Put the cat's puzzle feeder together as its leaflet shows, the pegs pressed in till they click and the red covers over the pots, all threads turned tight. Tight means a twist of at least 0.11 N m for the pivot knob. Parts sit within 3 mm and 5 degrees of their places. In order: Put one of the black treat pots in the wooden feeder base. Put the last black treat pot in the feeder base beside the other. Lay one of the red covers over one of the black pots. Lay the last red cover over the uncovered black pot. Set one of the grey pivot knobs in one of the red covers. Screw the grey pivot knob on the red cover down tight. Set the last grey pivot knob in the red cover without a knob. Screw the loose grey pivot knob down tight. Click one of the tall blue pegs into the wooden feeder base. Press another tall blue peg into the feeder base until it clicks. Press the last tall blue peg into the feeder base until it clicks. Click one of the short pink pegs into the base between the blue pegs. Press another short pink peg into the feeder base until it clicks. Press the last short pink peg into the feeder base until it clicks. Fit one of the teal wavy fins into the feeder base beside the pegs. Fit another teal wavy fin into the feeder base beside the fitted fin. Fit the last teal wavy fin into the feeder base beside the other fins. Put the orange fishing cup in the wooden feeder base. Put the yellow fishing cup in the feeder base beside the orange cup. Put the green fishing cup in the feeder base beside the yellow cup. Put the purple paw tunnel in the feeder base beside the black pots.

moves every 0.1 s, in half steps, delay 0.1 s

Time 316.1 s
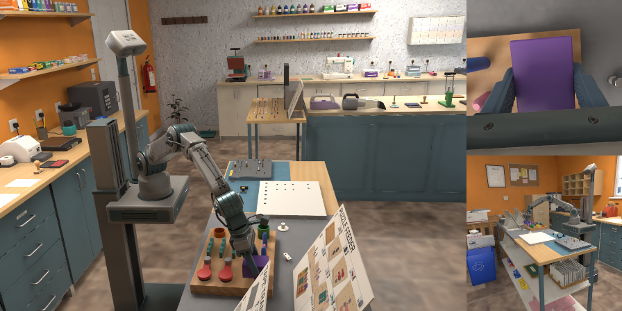C520 R514685498534594495486500401058e452597571

R500508500
R500510500
R500510500
R500510500
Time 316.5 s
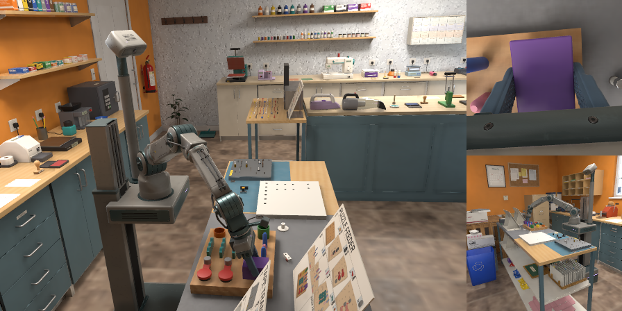C520 R514687498534594495486500401058e452598571

R500512500501500502500
R502512499
R500510500
R501510502499500498500
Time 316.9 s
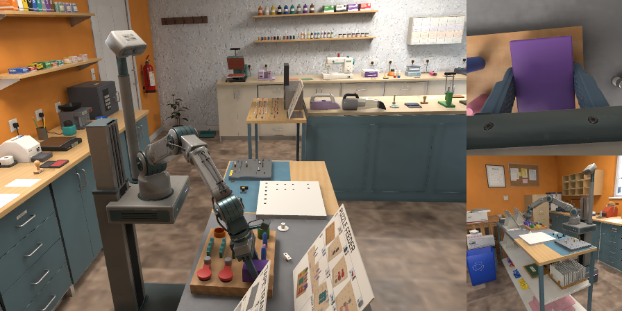C520 R514689498533594496486500401058e452599570

hold
hold
hold
R500500500500500500500
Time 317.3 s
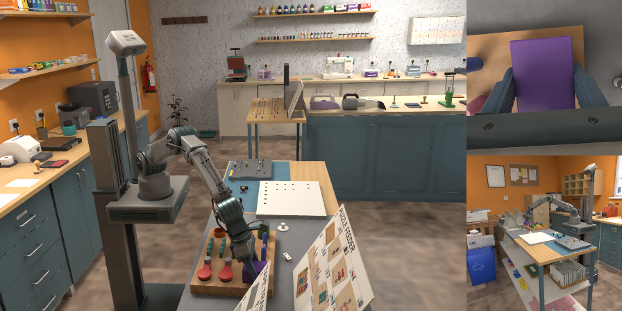C520 R513690498534594495486500401058e452599570

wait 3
R500500500500500500510
hold
hold
R500500500
R500490500
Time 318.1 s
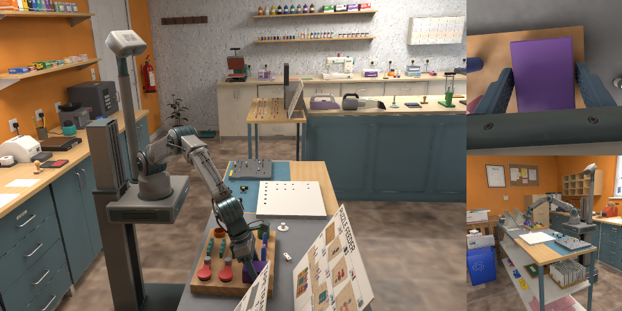C520 R514690498534594495486500401068e452599570

R500466500
R495440504501500502500
R483420508501500504500
R463416514502500509500
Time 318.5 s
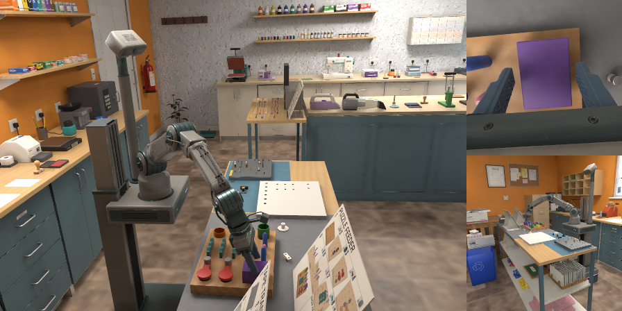C520 R513681498533594495486500401068e452596572

R437426524503500513500
R418440532502500516500
R412446537502500519500
R409450536503500520532
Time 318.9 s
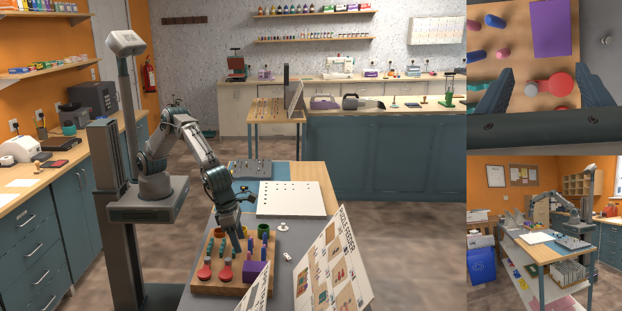C520 R496664505522597496486500401068e445580582

R409452536503500520500
R408452535503500520500
R409450536503500520500
R418454534502500519500
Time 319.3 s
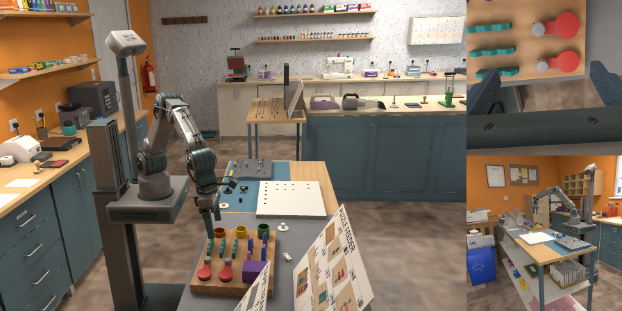C520 R477653513508600499485500401100e438569591

R433464528502500516500
R452476517503500510500
R478490507502500506500
hold
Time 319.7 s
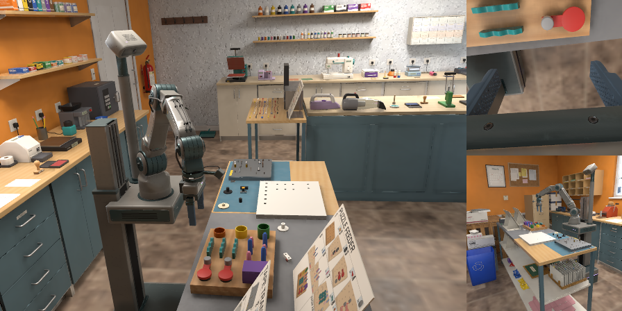C520 R466648517501600500485500401100e435564596

hold
R500500500
hold
hold
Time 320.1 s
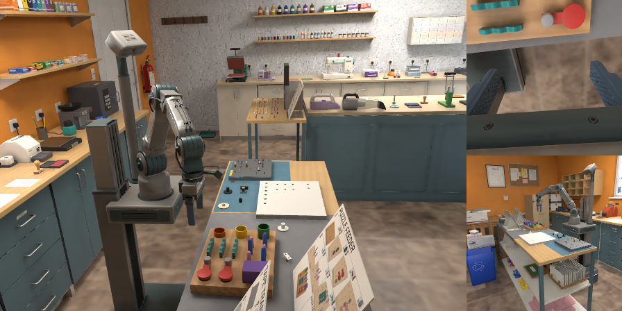C520 R466648517500600500485500401100e435564596

hold
hold
hold
hold
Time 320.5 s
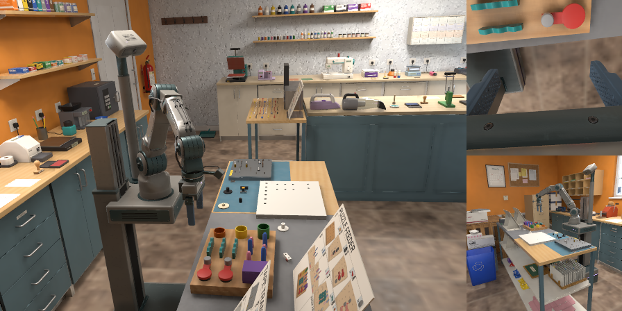C520 R466648517500600500485500401100e435564596

hold
hold
hold
hold
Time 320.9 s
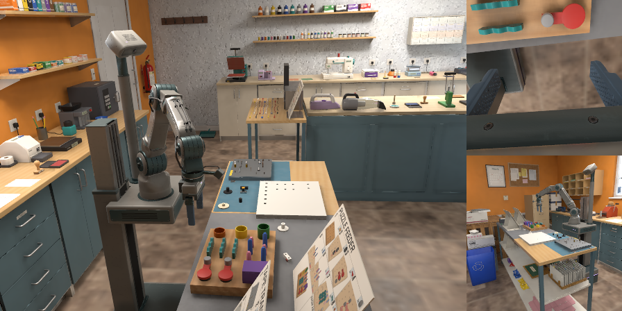C520 R466648517500600500485500401100e435564596

done
